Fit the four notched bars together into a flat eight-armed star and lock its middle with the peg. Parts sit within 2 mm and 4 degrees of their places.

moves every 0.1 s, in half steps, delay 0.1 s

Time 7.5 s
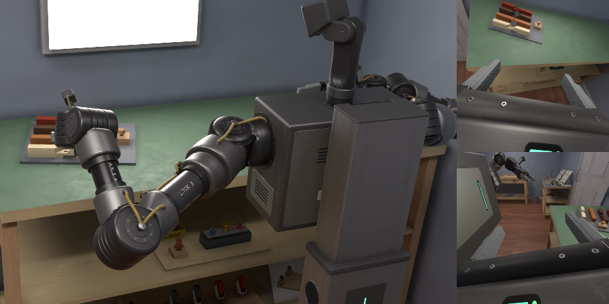C525 R570672707412507453452478585110e692689736 L432675631498550587599490508110e468677532

hold
B501500503
B502500511
B504500522
B507500533
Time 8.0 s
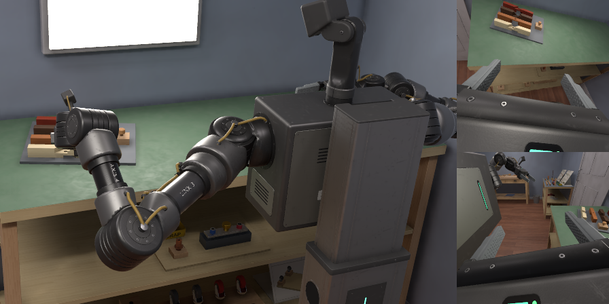C525 R566672707414507449449478583110e688689740 L432675626494550587599490512110e471677529

R498500500 L499500498 B509500543
B511501554
R498500500 L500500498 B512501563
B514501568
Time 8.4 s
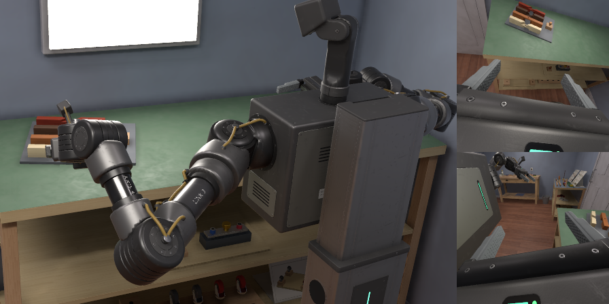C525 R553672708422507438438478575110e668689758 L431675609483550585596490525110e484677518

L500500498 B515501574
B516501579
B517501582
L500500498 B517501583
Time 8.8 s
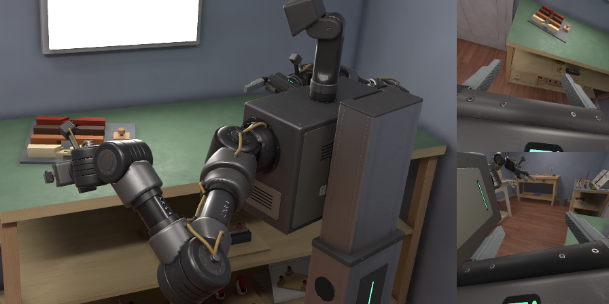C525 R531672705438507422423478560110e632689780 L435675582464550579588490546110e507677504

B517501583
B517501583
B516501578
B515501573
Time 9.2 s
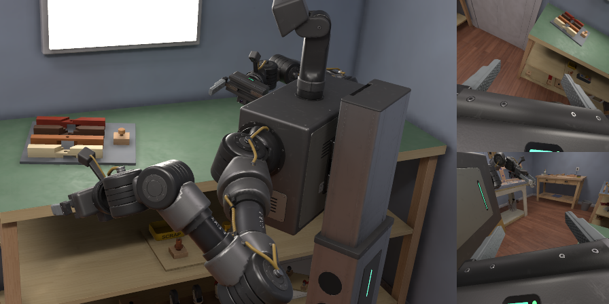C525 R510672697458507410411478540110e590689793 L445675554446550568575490566110e533677496

L500500500 B514501566
B512501559
L500500502 B510501551
B508501540
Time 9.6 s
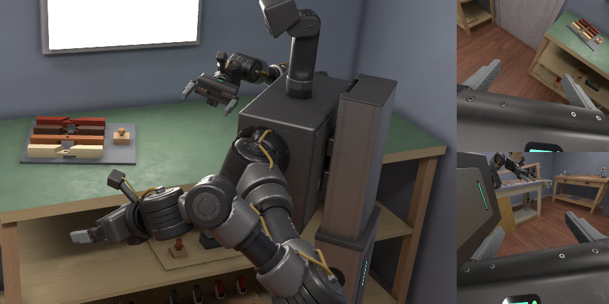C525 R495672688474507404405478524110e558689797 L457675536435550558562490578110e554677495

B506500529
L500500502 B504500518
R501500502 B502500508
L498500501
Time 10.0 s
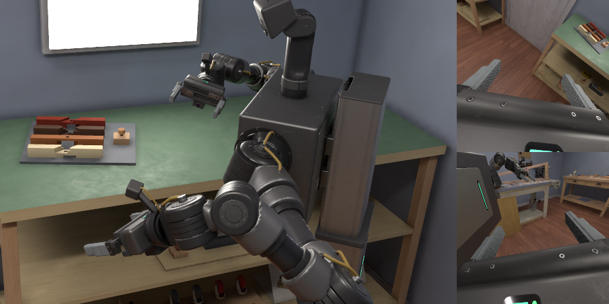C525 R491672685480507402404478518110e547689797 L461675531432550554557490581110e561677495

hold
L500498500
hold
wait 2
R491504510500500500460
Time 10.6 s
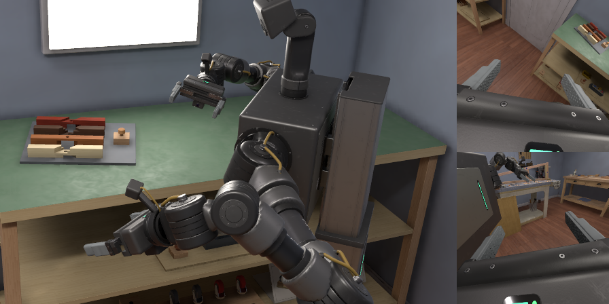C525 R491672685480507402404478518110e547689797 L461675531432550554557490581110e560677495

R478510523500504498460
R454518544504512491460
R438524559510518486460
R428526567513524481469
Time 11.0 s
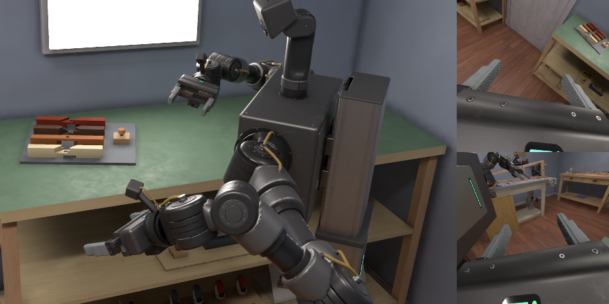C525 R483675692474511404404483524069e549687798 L461675531432550554557490581110e560677495

R427528569514528479500
R427530571514530477500
R427530571514530477500
R427528571516530477500
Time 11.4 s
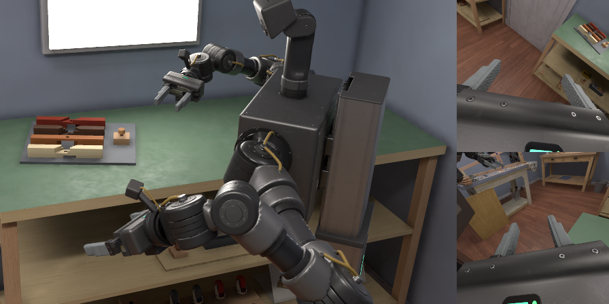C525 R468681706459525412409494541052e549683798 L461675531432550554557490581110e560677495

R429528571516530477500
R428530573516532477500
R428530573514532477500
R431528572514530477500
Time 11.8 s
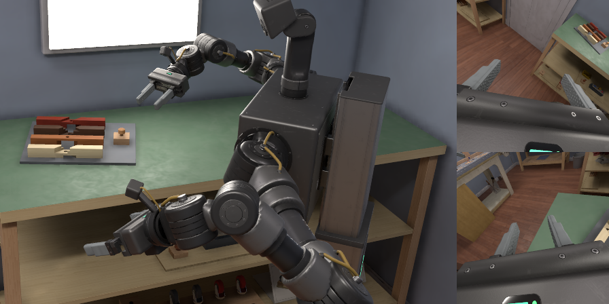C525 R454687720447540425419502558052e544680798 L461675531432550554557490581110e560677495

R431528572516530477500
R431530572516530477500
R431530572516530477500
R431530572516530477500
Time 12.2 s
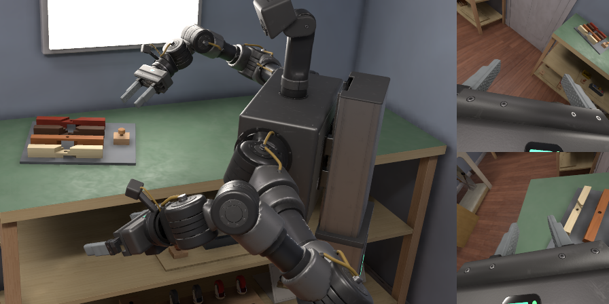C525 R440693734442556441433508574052e534676796 L461675531432550554557490581110e560677495

R432528574516530477500
R432528574516532477500
R432528574516532477500e436458476
R433528572516530477500e437448472
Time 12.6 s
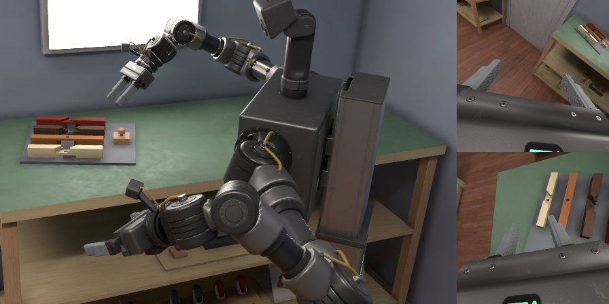C525 R427698748441570459450509586052e522670792 L461675531432550554557490581110e560677495

R434528574516530477500e438438468 Le500500500
R434528574516530477500e433440461
R437534573516532477500e429442452
R440544568516532477500e426452443
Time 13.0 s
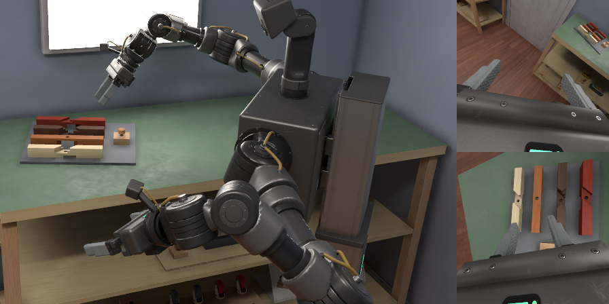C525 R414704763447582478470506595052e509659784 L461675531432550554557490581110e560677495

R448556561515530479500e421474435
R462568546512522484500
R476576529509514490500
R490566514505508495500
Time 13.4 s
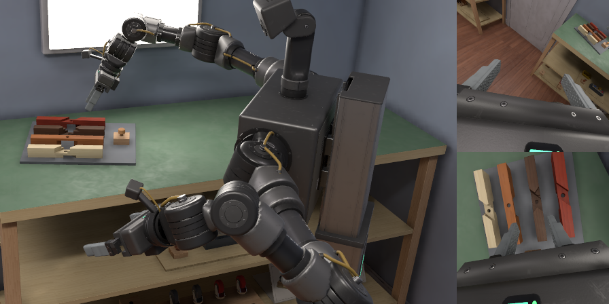C525 R406717772455589493486501599052e497657773 L461675531432550554557490581110e560677495

R495542505
R500520500
hold
hold
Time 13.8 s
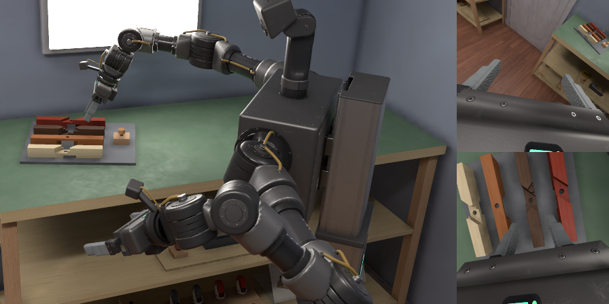C525 R405722773455589494487500599052e496660773 L461675531432550554557490581110e560677495

hold
R502512500
R502522500
R504538501
R504546501
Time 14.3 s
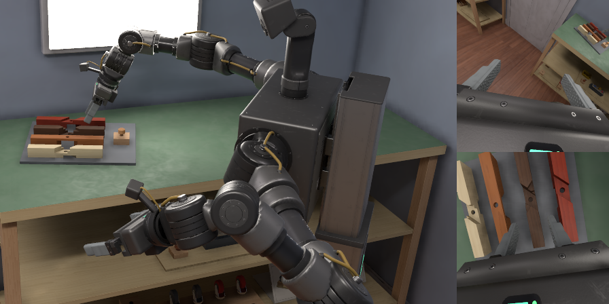C525 R405725773456589494487500599052e497663773 L461675531432550554557490581110e560677495

R504550501
R502548500
R500536500
R500524498
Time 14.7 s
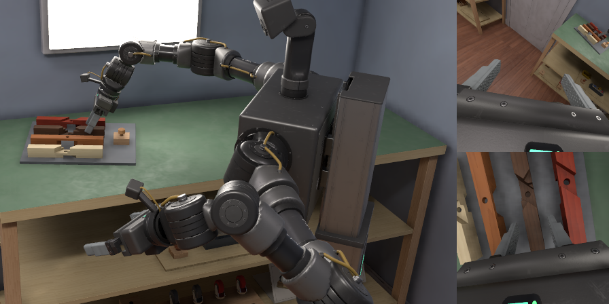C525 R406735773456589494487500599052e497668774 L461675531432550554557490581110e560677495

R500510500
hold
hold
R500500500500500500460
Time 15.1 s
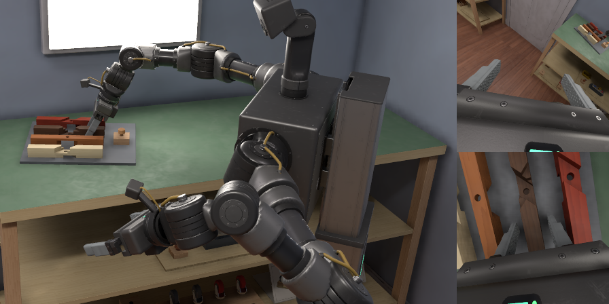C525 R406737773455589494487500599052e497669774 L461675531432550554557490581110e560677495

R500500500500500500460
R500500500500500500460
hold
R500500500500500500462
hold
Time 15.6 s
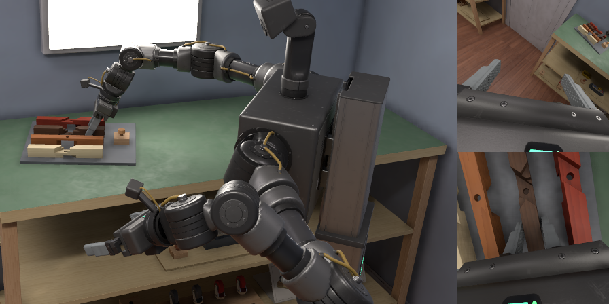C525 R406737773455589494487500599026e497669774 L461675531432550554557490581110e560677495

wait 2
R502482500
R506460501500498500500
R521428507500494500500
R544414513500488500500
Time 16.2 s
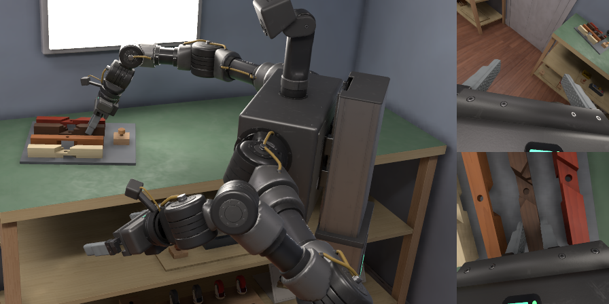C525 R406732773456589494486500599026e499665775 L461675531432550554557490581110e560677495

R574426526500484500500
R598454537500482500500
R609480541500482500500
R613494542498480500500
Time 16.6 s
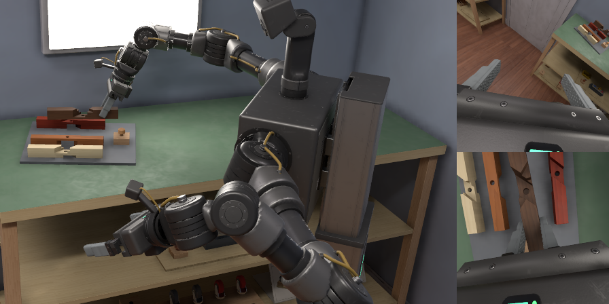C525 R422720779456589490476499597026e515660788 L461675531432550554557490581110e560677495

R616500541498480500500
R616500541498482500500
R616500541500482500500
R616502541500480500500
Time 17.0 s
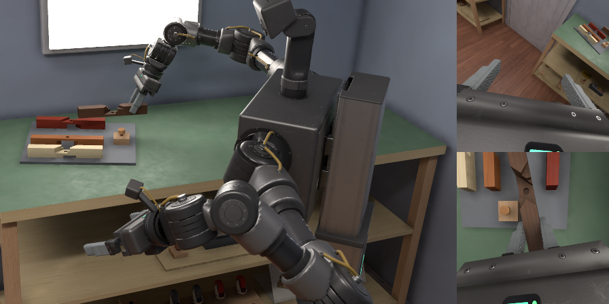C525 R446719788458589484462499593026e536662797 L461675531432550554557490581110e560677495

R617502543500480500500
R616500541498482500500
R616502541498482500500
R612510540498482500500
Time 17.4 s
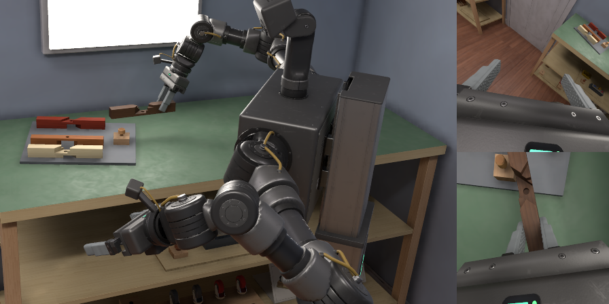C525 R466720796460589479452499588026e556662801 L461675531432550554557490581110e560677495

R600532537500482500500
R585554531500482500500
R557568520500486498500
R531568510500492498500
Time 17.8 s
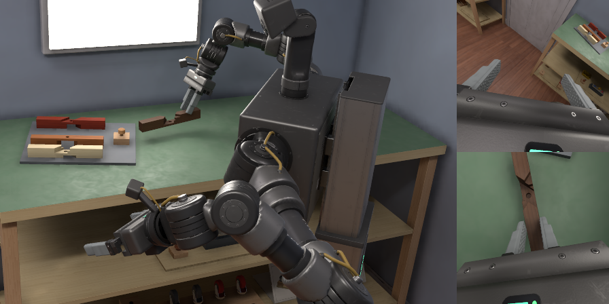C525 R485727803463589474442500581008e569664802 L461675531432550554557490581110e560677495

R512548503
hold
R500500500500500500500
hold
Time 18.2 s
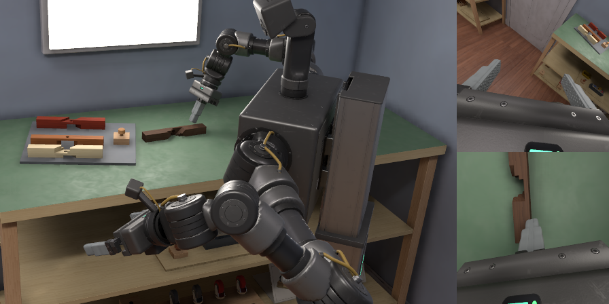C525 R488734804465590473440500580000e570666802 L461675531432550554557490581110e560677495

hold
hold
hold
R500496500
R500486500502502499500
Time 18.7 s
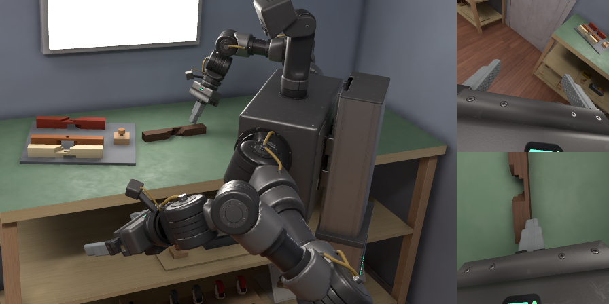C525 R488734804465590473440500580000e570666802 L461675531432550554557490581110e560677495

R500474500504504493540
R499466496510506484540
R497464489514510477540
R491472479517512471540e442468500 Le500500500
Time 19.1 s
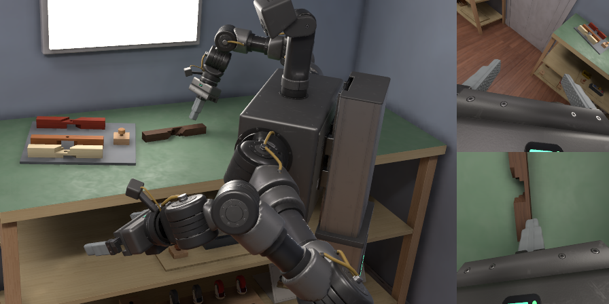C525 R488729803470593478442500582006e565664802 L461675531432550554557490581110e560677495

R484484471518512469540e433450498
R485494469517512471526e428442492
R486502472516512475500e431450489
R492512482513508482500e449466490
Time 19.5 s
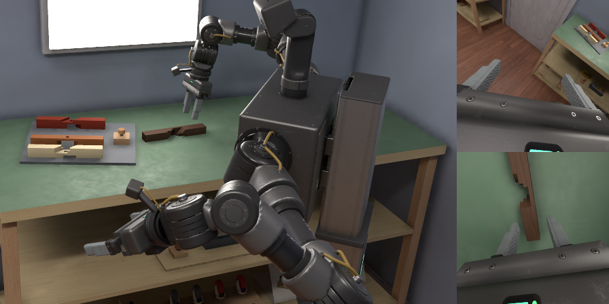C525 R485726798487599492449501586054e552654800 L461675531432550554557490581110e560677495

R498518491507504489500
R500514498
hold
R500502500500500500500
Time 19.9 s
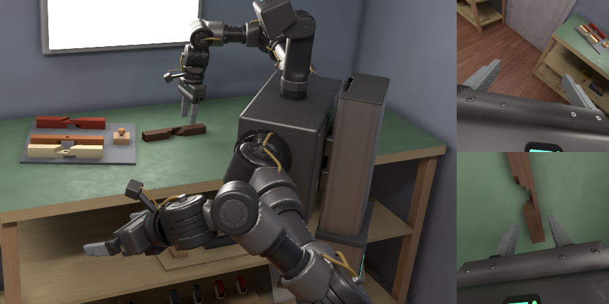C525 R484729796493600496452500588054e548652800 L461675531432550554557490581110e560678494

hold
hold
R500504500
R500510500e498496500
R500520500e496494499
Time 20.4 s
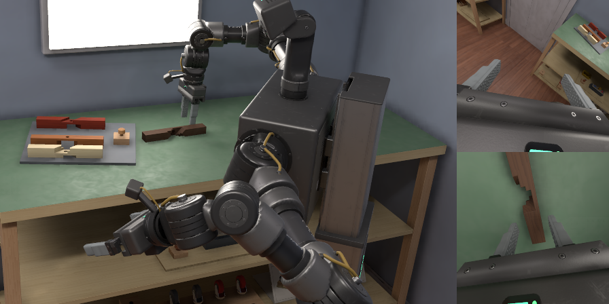C525 R484730796493600496452500588054e548652800 L461675531432550554557490581110e560678494

R500526500e496496499
R500528500e494500499
R500526500
R500518500500500500500
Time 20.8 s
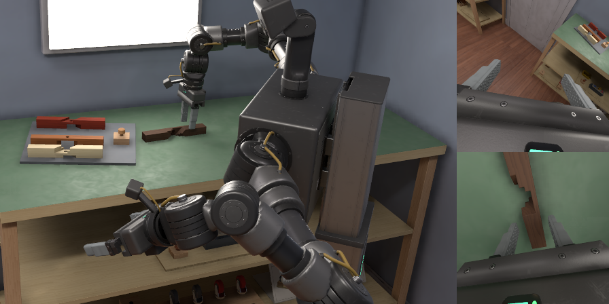C525 R484735796494600496452500588054e547652799 L461675531432550554557490581110e560677494

R500512500e496498499
R500506500e498496500
Re500498500
hold
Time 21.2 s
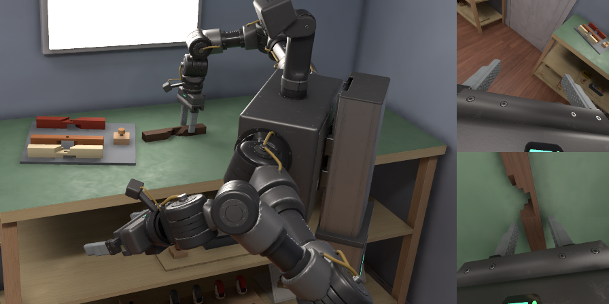C525 R484737796494600497452500588054e547652799 L461675531432550554557490581110e560677495

R500500500500500500460
R500500500500500500460
R500500500500500500460
R500498500500500500460
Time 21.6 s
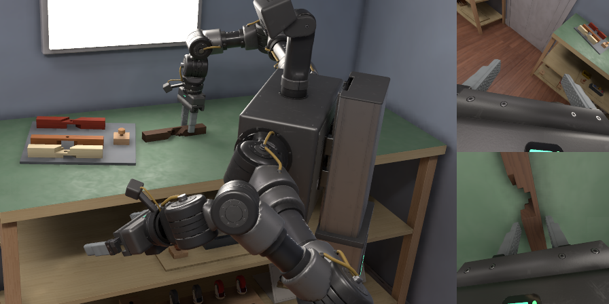C525 R484737796494600497452500588031e547652799 L461675531432550554557490581110e560677495

R500498500500500500468
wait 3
R500500500
hold
hold
R500480500
R500460500
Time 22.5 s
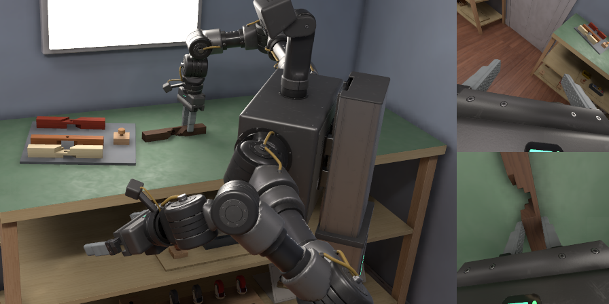C525 R484737796494600497452500588031e547652799 L461675531432550554557490581110e560677495

R501438496496506501500e509464496
R501432494489512501500e514460495
R502442490481522503500
R503464486474528504500
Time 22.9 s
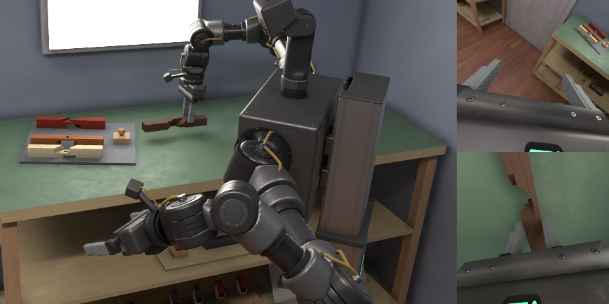C525 R484725795493599493457504590031e550646799 L461675531432550554557490581110e560677495

R506482483470530505500
R509488482470530505500
R512492478470530505500
R510494476470530505500
